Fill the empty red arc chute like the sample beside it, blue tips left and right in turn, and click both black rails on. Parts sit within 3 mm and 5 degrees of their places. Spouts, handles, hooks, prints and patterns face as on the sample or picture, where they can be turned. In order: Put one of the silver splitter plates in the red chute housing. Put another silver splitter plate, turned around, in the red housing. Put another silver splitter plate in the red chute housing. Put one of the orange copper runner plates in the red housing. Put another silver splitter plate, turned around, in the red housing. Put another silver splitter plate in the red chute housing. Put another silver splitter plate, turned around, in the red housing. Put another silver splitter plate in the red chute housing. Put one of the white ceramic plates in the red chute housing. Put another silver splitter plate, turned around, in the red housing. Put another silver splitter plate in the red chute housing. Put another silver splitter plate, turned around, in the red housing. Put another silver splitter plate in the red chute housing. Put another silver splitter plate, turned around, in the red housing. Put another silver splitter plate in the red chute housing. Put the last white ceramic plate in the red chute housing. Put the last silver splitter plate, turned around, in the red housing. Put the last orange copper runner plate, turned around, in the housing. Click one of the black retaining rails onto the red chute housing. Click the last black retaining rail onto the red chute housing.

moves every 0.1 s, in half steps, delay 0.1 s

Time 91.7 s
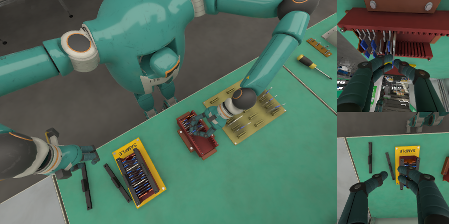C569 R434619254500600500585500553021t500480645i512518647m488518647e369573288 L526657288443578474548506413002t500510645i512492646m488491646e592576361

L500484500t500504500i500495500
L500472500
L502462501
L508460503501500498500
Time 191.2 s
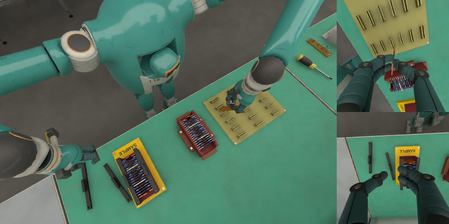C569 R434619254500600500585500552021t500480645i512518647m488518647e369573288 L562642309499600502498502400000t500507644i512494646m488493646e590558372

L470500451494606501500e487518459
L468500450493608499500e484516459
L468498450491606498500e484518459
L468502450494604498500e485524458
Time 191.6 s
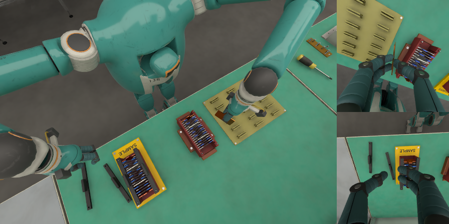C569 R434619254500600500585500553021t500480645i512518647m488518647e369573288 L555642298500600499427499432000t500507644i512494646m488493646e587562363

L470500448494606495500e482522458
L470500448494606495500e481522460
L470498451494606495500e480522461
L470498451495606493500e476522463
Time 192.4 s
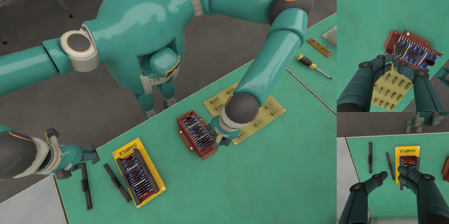C569 R434619254500600500585500553021t500480645i512518647m488518647e369574288 L542642276501600492431507572000t500507644i512494646m488493646e576572345

L488496480498544496500
L493502492498520499500
hold
hold
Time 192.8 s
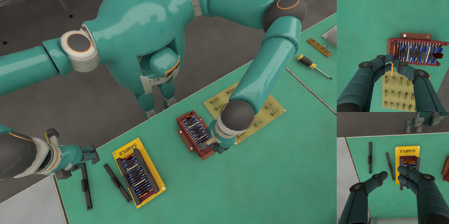C569 R434619254500600500585500553021t500480645i512518647m488518647e369573288 L540642273501600490447509584000t500507644i512494646m488493646e575573343

L500500500500500500500
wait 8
L503506502500496500500i500520489m500517492
L505516504500494500500
L503524502499496502500
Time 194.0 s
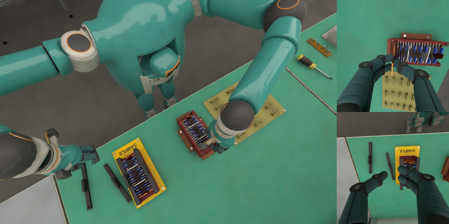C569 R434619254500600500585500552021t500480645i512518647m488518647e369573288 L541643273502600490446509583000t500507644i512494646m488493646e575573344

L500528500
L501528498
L500524500
L500516500
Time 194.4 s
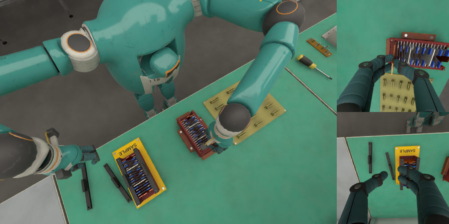C569 R434619254500600500585500553021t500480645i512518647m488518647e369573288 L541649273501599490445509583000t500507644i512494646m488493646e576577343

L500512500
L500510500501500498500
L500512500502500497500
L500516500502498497500
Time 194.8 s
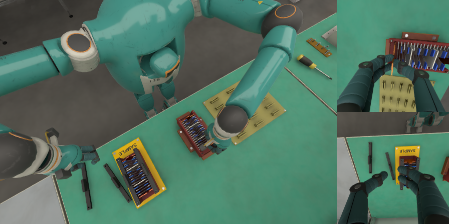C569 R434619255500600500585500552021t500480645i512518647m488518647e368573288 L541652273502599490445509583000t500507644i512494646m488493646e575578342

L498516499502498497500
L498516499501500496500
L498520499
L498520499501500498500
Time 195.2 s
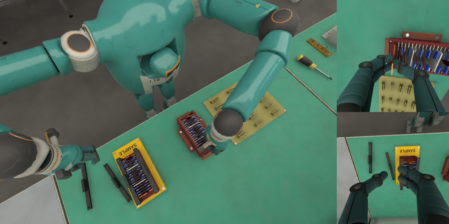C569 R434619254500600500585500553021t500480645i512518647m488518647e369573288 L540656273504600492445509583000t500507644i512494646m488493646e574580341

L500516500
L500512500
L500508500
hold
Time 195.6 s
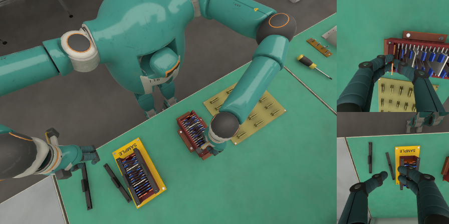C569 R434619254500600500585500553021t500480645i512518647m488518647e369573288 L540659273505600492445509583000t500507644i512494646m488493646e573581340

hold
hold
R492500494500502500500 L500498500t500488494i500510495m500509496
R478500483500504500500 Lt500501500i500501500m500501500
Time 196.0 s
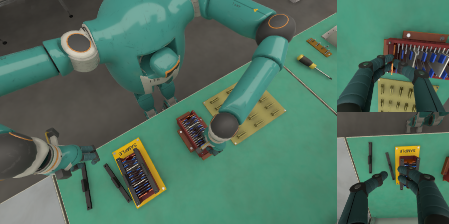C569 R434619254500600500585500552021t500480645i512518647m488518647e368573289 L540659273505600492445509583000t500507644i512494646m488493646e573581340

R448500462500510500500 L500496500t500502500i500499500m500499500
R423500442500516500500 L500494500t500502500i500497500m500497500
R408500430500520500500 L499494502t500503500i500496500m500496500
R408500430500518500500 L500492500t500504500i500494500m500495500
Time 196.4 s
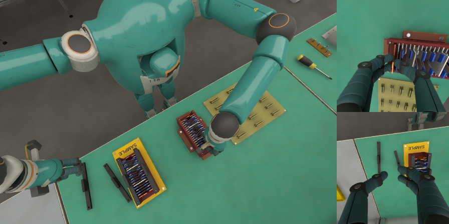C569 R419619243500600500591500543021t500480645i512518647m488518647e365572293 L540658273505600492445509583002t500510645i512492646m488491646e573581340

R428500446500514500500 L500486500
R456500465499510502500 L502472501i500496500m500497500
R481508485 L504442508500492500500
R495520496 L508412516499478502500t500501500e507444523
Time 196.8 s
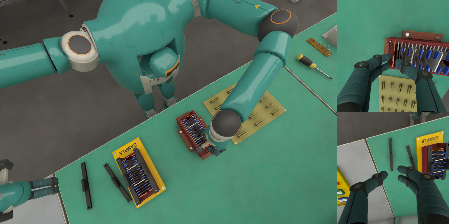C569 R408620234500600500593500535021t500480645i512518647m488518647e364572294 L541651274505600492443509581010t500514645i512487646m488487647e574577342

R500546500 L519404538499452504500e519434540
R500572500 L531414558499426507500e532438556
R502590501 L537442570500408510500e541450565
R502596501 L539472576500398510500
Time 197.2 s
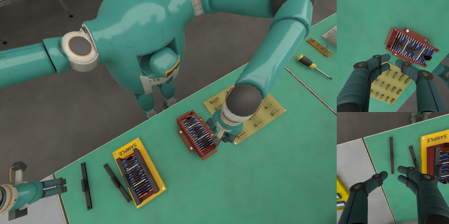C569 R408634234500600500593500536021t500480645i512518647m488518647e364573294 L546633285504600493410507543011t500515645i512486646m488486647e580564353

R502600501 L542492579501394508500
R500598500 L541498578501394508500
R499590502 L539500576499394507500e530474572
R499578502 L541500578501396506500
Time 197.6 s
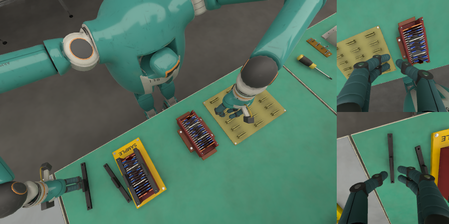C569 R408656234500600500593500536021t500480645i512518647m488518647e364577292 L555632302503600495406501465011t500515645i512486646m488486647e589558369

R500552500 L539500579502396507500
R500526500 L539502579502394507500
R500510500 L541500578502392504500e518488578
L539500576502394504500e514490580
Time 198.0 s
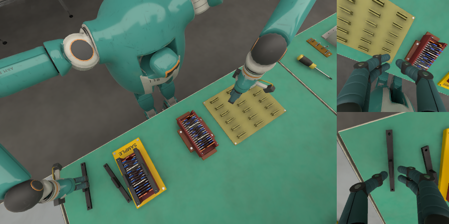C569 R408663234500600500593500536021t500480645i512518647m488518647e365579290 L564632320502600497460498408011t500515645i512486646m488486647e594555387

R500500500 L539500576502396504500e513498581
L540500575503398502500e511504580
L535500566503408502500e509508573
L528498552502426501500e506510558
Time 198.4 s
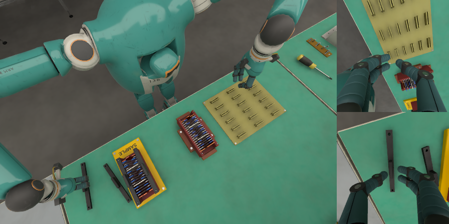C569 R408663234500600500593500536021t500480645i512518647m488518647e365579290 L572632336501600499533499406011t500515645i512486646m488486647e596556405

L517500534502454501500e502506537
L507502513502480501500
L502500501
hold
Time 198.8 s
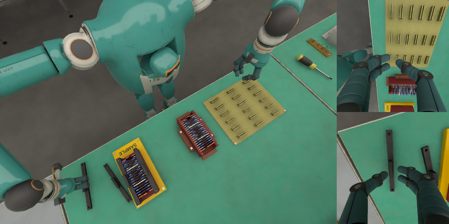C569 R408663234500600500593500536021t500480645i512518647m488518647e365580290 L574632340500600500552500415011t500515645i512486646m488486647e597557410

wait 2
R497502500
R496506499500502500500
R494514498
R496520499
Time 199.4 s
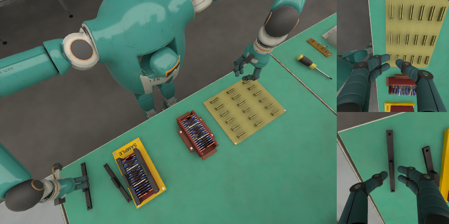C569 R407664234500600500594500535021t500480645i512518647m488518647e365580290 L574632340500600500552500415011t500515645i512486646m488486647e597557410

R497526500
R500528500
R500522500
R500514500
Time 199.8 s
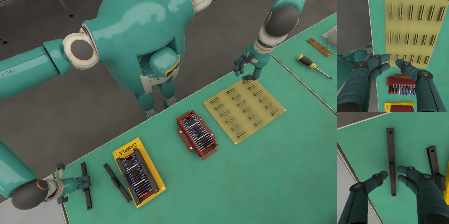C569 R407670234500600500594500535021t500480645i512518647m488518647e365582289 L574632340500600500552500415011t500515645i512486646m488486647e597557410

hold
hold
hold
Rt500505500i500495500m500495500
hold
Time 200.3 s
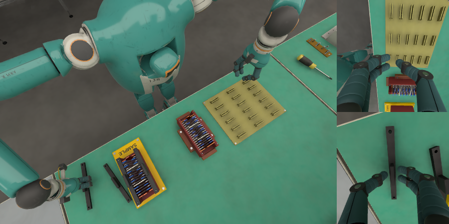C569 R407671234500600500594500535021t500480645i512518647m488518647e365582289 L574632340500600500552500415011t500515645i512486646m488486647e597557410

Rt500505500i500495500m500495500
Rt500505500i500494500m500494500
Rt500505500i500495500m500495500
Rt500505500i500494500m500494500
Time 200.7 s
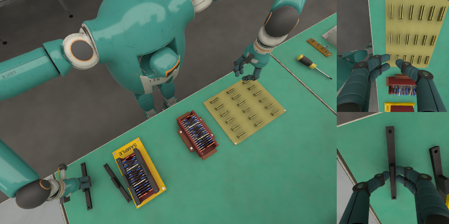C569 R407671234500600500594500535009t500486646i512512647m488512647e365582289 L574632340500600500552500415011t500515645i512486646m488486647e597557410

Rt500501499i500499499m500499499
Rt500517492i500487494m500487494
Rt500532479i500475486m500475486
Rt500541469i500467479m500467479
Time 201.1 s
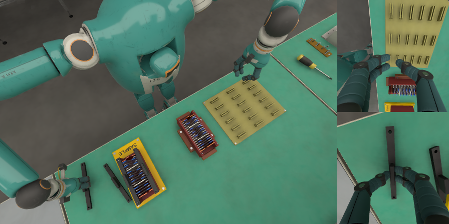C569 R407671234500600500594500535005t500488645i512510646m488510646e365582289 L574632340500600500552500415011t500515645i512486646m488486647e597557410

Rt500539470i500467479m500467479
Rm500466479
R500494500t500537472i500466479
R500484500
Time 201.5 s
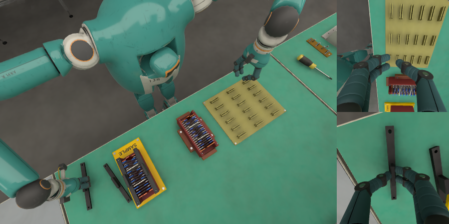C569 R407671234500600500594500535003t500490644i512510646m488510646e365582289 L574632340500600500552500415011t500515645i512486646m488486647e597557410

R506458502
R515424507
R541400519500498500500
R574392535501496498500
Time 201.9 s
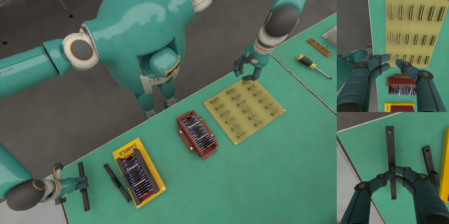C569 R409659235500600500594500535003t500490644i512510646m488510646e364577292 L574632340500600500552500415011t500515645i512486646m488486647e597557410

R601406546501496498500
R616432553503494500500
R624460556503494500500e544514448
R625484558501494498500e553518442
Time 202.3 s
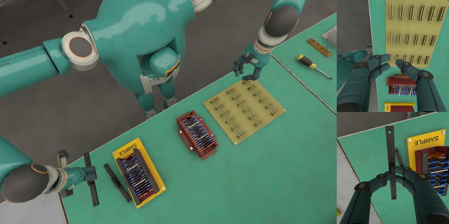C569 R432641246500600500592499539003t500490644i512510646m488510646e370578285 L574632340500600500552500415011t500515645i512486646m488486647e597557410

R621496557502494497500
R622500558502496497500
R621500557501496498500
R622502558501494498500
